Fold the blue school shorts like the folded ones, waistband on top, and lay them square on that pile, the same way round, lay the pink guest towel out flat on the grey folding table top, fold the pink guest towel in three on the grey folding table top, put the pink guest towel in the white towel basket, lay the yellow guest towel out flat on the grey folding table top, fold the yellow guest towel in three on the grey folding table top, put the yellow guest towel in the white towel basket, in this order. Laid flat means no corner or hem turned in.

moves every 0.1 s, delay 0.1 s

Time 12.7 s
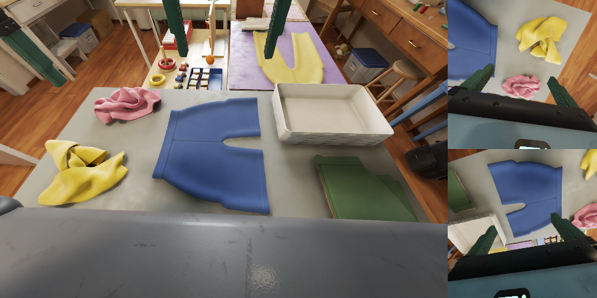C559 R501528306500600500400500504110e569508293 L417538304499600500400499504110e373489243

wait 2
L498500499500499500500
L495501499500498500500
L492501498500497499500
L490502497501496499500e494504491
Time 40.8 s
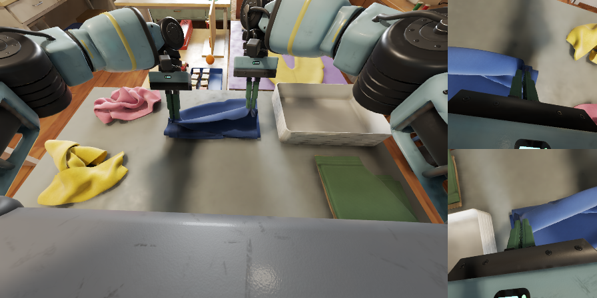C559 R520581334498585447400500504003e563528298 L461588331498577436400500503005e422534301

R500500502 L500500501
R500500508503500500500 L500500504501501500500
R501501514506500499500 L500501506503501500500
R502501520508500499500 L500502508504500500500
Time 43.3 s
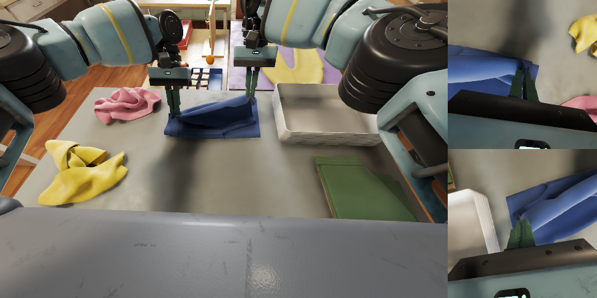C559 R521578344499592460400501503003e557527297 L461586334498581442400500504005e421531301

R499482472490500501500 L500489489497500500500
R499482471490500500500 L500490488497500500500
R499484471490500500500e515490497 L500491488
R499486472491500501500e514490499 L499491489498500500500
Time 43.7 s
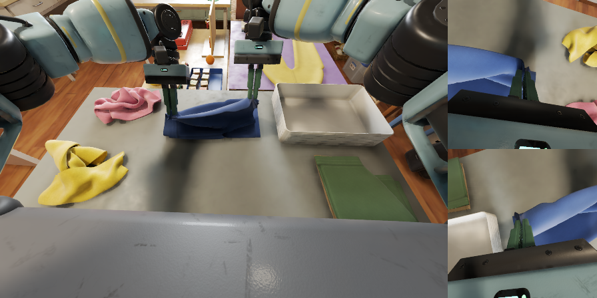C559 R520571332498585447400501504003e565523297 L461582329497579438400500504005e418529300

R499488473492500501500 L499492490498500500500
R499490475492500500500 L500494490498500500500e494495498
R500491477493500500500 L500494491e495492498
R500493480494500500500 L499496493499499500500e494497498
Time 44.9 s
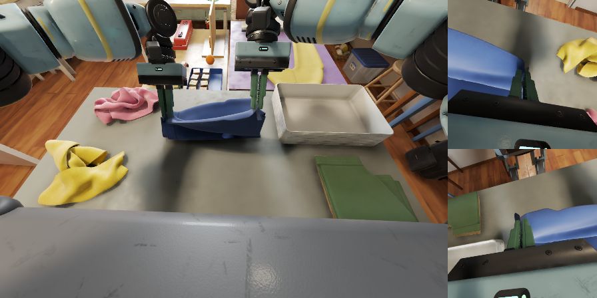C559 R520564315498574433400501504003e574520296 L461578322497576436400500504005e413527299

R500514507502500501500 L501510503
R501514511503500500500 L500510505
R501513516504500500500 L500509507501499500500
R501513519505500500500 L500508509
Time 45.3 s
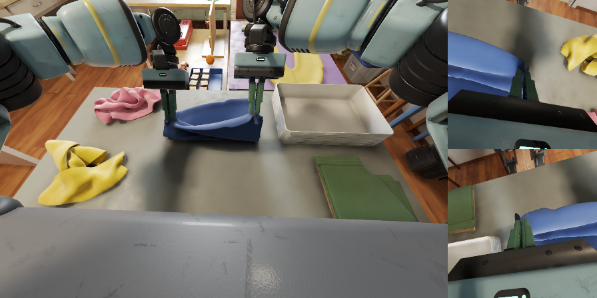C559 R520571318497576435400500504003e573524297 L461582324497576435400500504005e415529300

R500513519505500499500 L500509509
R501513519506500499500 L500509509
R501513520506500500500 L500508509
R501513520506500500500 L500508509
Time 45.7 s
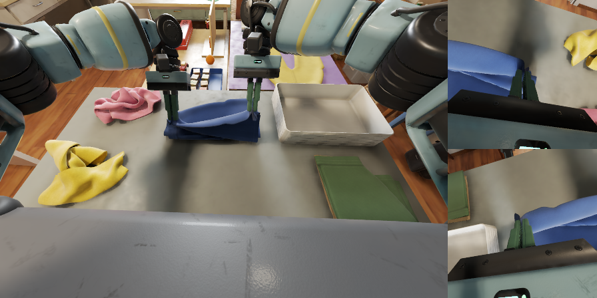C559 R520576327498580441400500504003e568526298 L461586327498577436400500503005e418532301

R500513518506500500500 L500509509
R500512517506500500500 L500509509501500500500
R501513516506500499500 L501508508502501500500
R501513515506500499500 L500508507503500500500
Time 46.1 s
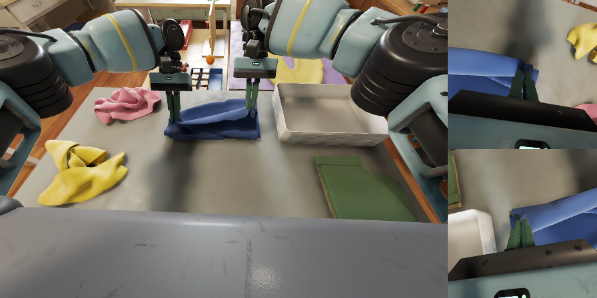C559 R520582335497585448400499504003e562529298 L461589331498577436400500503005e423535302

R500513514505500500500 L500507506503500500500
R500512512504500500500 L500506506503500500500
R501510509504500500500 L501506505
R501506506
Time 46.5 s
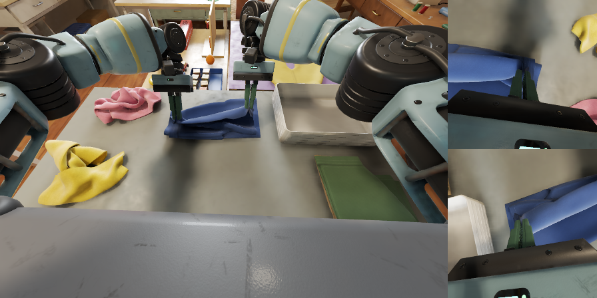C559 R520587341498589454400500504003e558533298 L462592334498579439400500504005e424536302

L500501501
hold
hold
R500502504502500500500 L500502501501500500500
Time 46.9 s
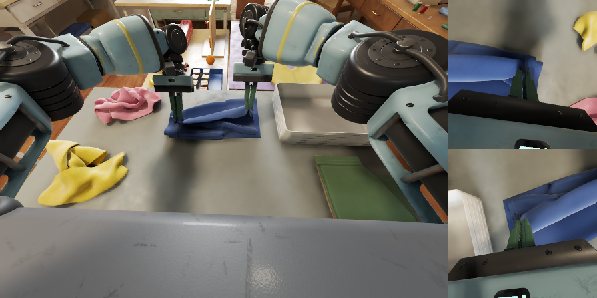C559 R520589342498590456400500504003e557533298 L462593335498580440400500504005e425537302

R501506509504500500500 L500503503502500500500
R501508512506499499500 L499504505502500500500
R501509514507499499500 L499505506503500500500
R501509515507500499500 L499506506503500500500
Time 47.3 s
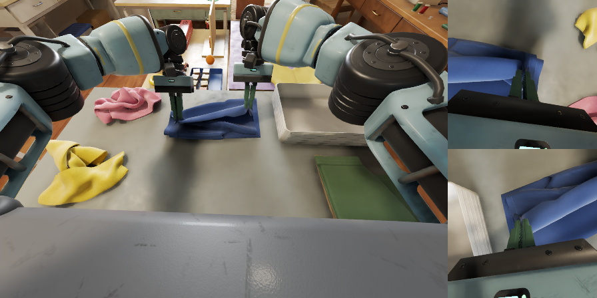C559 R521591345498592461400500504003e556534298 L462594336498581442400500504005e426537302

R502509514507500499500 L499506505502500500500
R502509513506500500500 L500505504502500500500
R502507511505500500500 L500504504502500500500
R501504507
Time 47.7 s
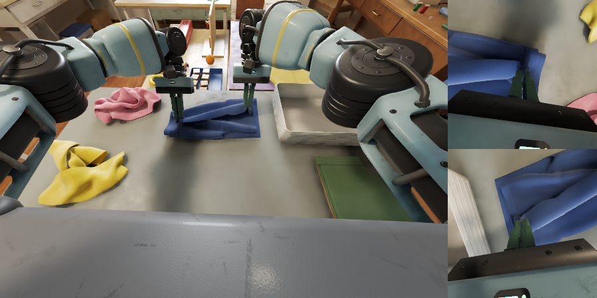C559 R521595351499595470400500503003e553536298 L461597338498583445400500503005e426538302

R501501503502500499500
hold
L499500500
hold
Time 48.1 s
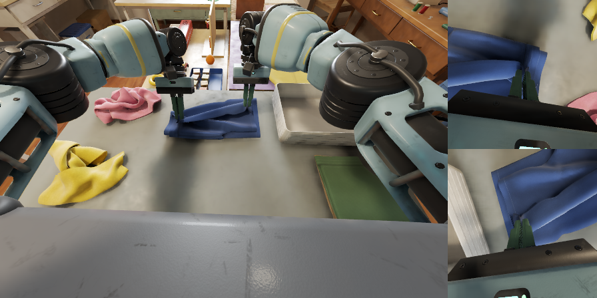C559 R521596353499596473400500503003e553536298 L462597339498584445400500503005e426538302

R501500500500500500540 L499500500500500500540
R501500500500500500540 L499500499
R500499500500500500533
hold
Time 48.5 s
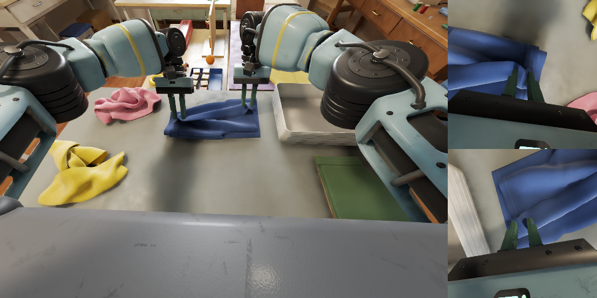C559 R522596353499596473400500503026e553536298 L461598339499584445400500503026e426538302

hold
R500500500
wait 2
R501499500 L500499501501500500500
R503493503502501500500 L497493502504501500500e493489500
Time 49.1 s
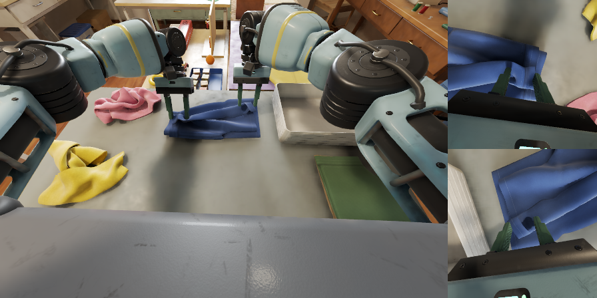C559 R521596353499596473400500503045e553536298 L461597339498584446400500503045e426538302

R506485506504501500500 L495485504507501500500e487480498
R505479506505500500500 L495479503509500500500e480479495
R504476505506500500500 L496476501511500500500e475479493
R502476503507500500500e518475499 L497474500512500499500e474476491
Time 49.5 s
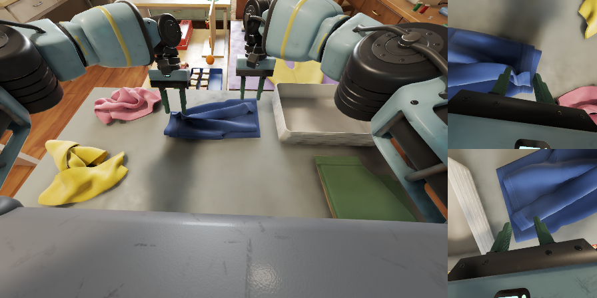C559 R523589355499598479400500504045e557532298 L459591340498589455400500504045e421531301

R502475502507500500500 L498473499512500499500
R502475502507500500500 L498473498512500499500
R501478501506500500500 L498476496511500500500
R500479501505500500500 L499477497510500499500
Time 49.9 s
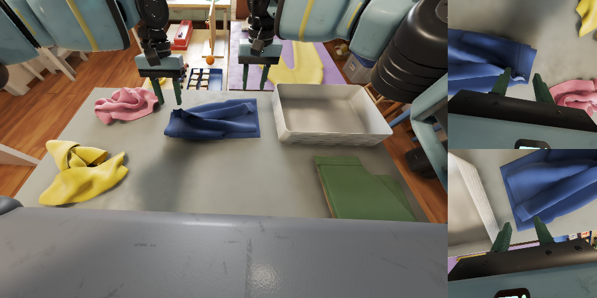C559 R524579356500599489400500504045e565522297 L458580340499596473400500504045e410522297

R500483501504500500500 L500481497508500499500
R501491501503500500500 L500489498505500500500
hold
hold
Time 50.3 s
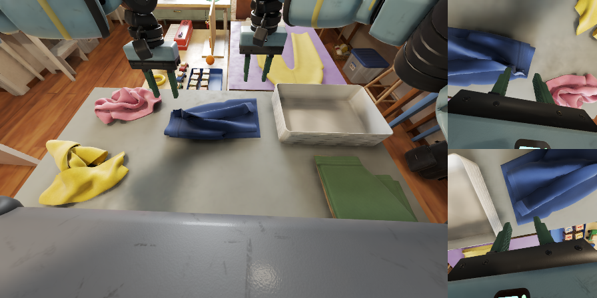C559 R524573357500600495400500504045e568517296 L458573339499599483400500504045e404517294

R500500500
R499500499500500500505 L501501500500499500535
R496503493503497500500 L506503497503498500500e499496498
R493507486507495500500 L512506494507497500500e497495497
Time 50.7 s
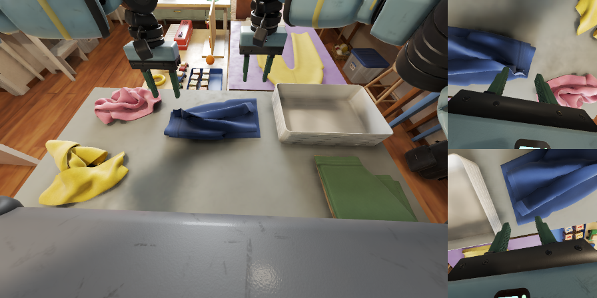C559 R524573356500600495400500503050e568516296 L459573339499599484400500503061e404516293

R491511480509493500500 L516509493509496500500e496497497
R490514480510492501500 L517512494511496500500e497498498
R490519482510491501500e519492494 L516518494512495500500e499497498
R492523484511490501500e516495495 L515521495512495500500e501499500
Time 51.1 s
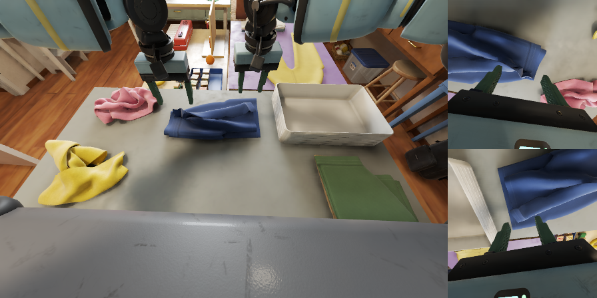C559 R520578348499600509400500492050e578513293 L465578336499600499400499497080e403515292

R493525487511490501500e513500497 L513522496512495500500
R495526491510491502500e510504499 L511524498512495500500
R496528496507494501500 L509527500
R498529498 L506528501502499500500
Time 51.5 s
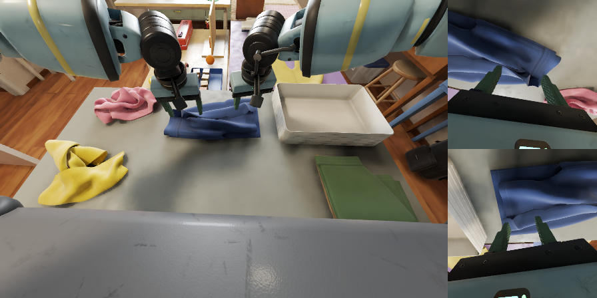C559 R517589343495597524402500479050e583512292 L471588335498599516401500490080e404515293

R498529500 L504528502
R499527500 L503526502
R500516500 L501515502
hold
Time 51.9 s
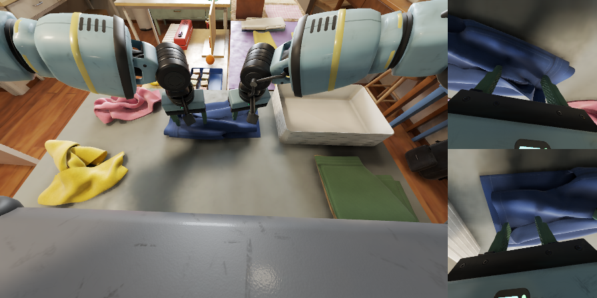C559 R517601343495597525403501478050e582518294 L472599335498599517401500489080e407521295

hold
hold
hold
hold
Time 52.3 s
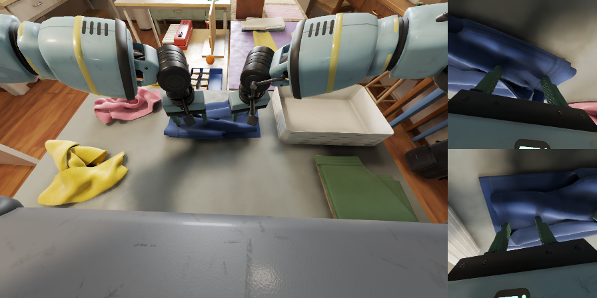C559 R517601343495597525402501478050e582519294 L472600336498599517401500489080e407522296

R499501505500500501500 L500501504
R498503511 L500501509501500500500
R497503516 L499501511
R497501518 L498501512
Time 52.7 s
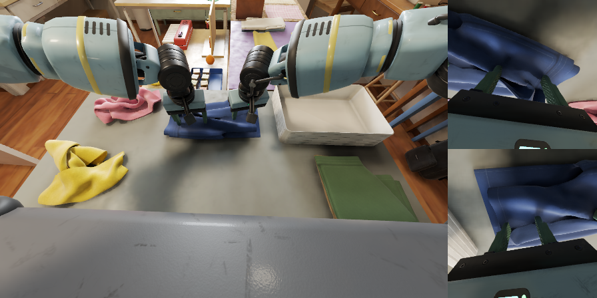C559 R516602346494597525402500478050e581520295 L472600338498598517401500489080e407522296

R497500519 L498500513e505500502
R497500520 L499500513e503500501
R498499520 L499499513e502502501
R498500519 L498500511e502502501
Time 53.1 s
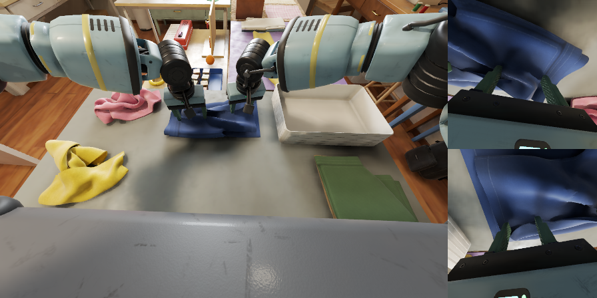C559 R515602355494597525402500478050e577523296 L472600344498598517401500489080e409523297

R499499517 L498500510e503500501
R499500514 L498500508
R500500509 L499499505
hold
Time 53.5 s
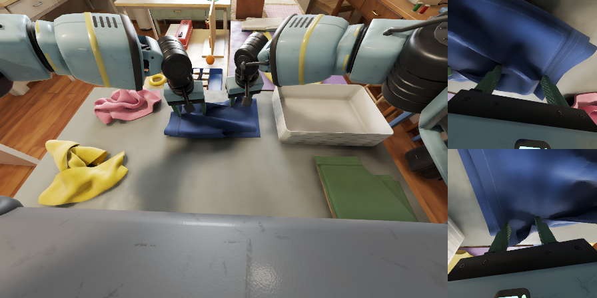C559 R515602361494597525402500478050e573527297 L471600348498598517401500489080e410524297

hold
hold
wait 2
R499500501 L500500501
R498500506 L502501507
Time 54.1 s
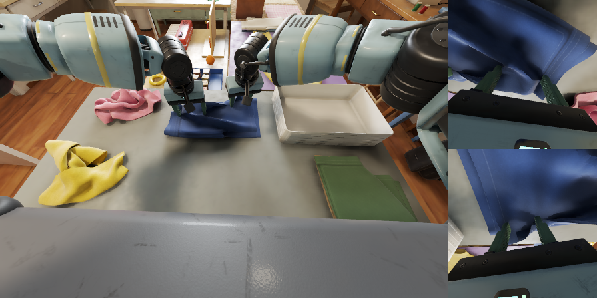C559 R515602362494597525402500478050e572527297 L471600348498598517401500489080e410524297

R497500512 L503502514500501500500
R496501516 L504503520
R495501517 L504502523
R495500518500499500500 L505501524
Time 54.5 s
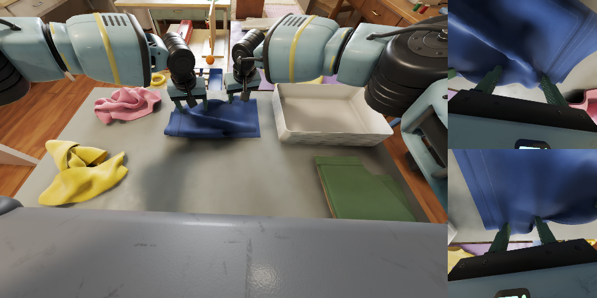C559 R513602367494597525402500478050e568529298 L472601354498599517400500490080e414526299

R495500518 L506500525501500500500
R495500517 L506501525
R495499516 L505501524e521505504
R496499515 L504500521
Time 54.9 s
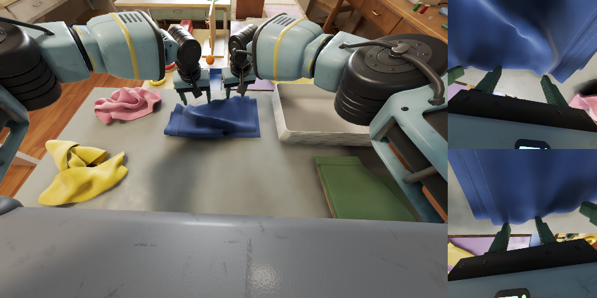C559 R511602375494597525403499477050e559535298 L475601365498599517400500490080e422530301

R497498511 L503498517
R501488502499503499500 L499489508500501500500
R506477493496506499500 L495478499499503500500
R510467488495509500500 L492468494498505500500
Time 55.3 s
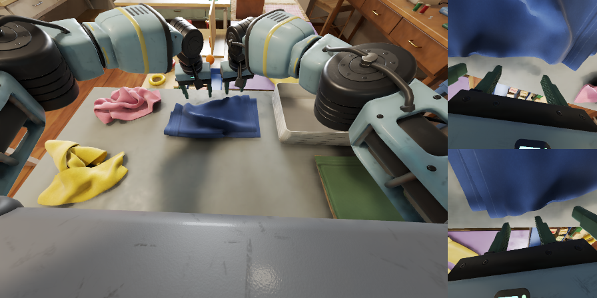C559 R511598377495597523402500480050e550537297 L475598370499599517400500492080e428531302

R511462486494510500500 L490464492497505500500
R512460486493510499500 L489461492496505500500
R511462485493510499500 L489463492496505500500e491478494
R509466487494509499500 L491467493497505500500e492481494
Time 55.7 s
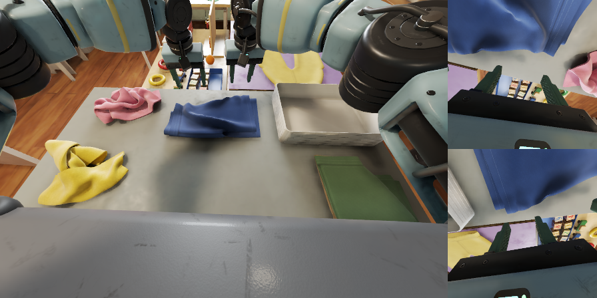C559 R515582371499599515400499494050e556527297 L471582366500599512400500499080e423524301

R508472490495507499500 L493473494498504500500e494487496
R505484494496504500500 L495485497498502500500
hold
hold
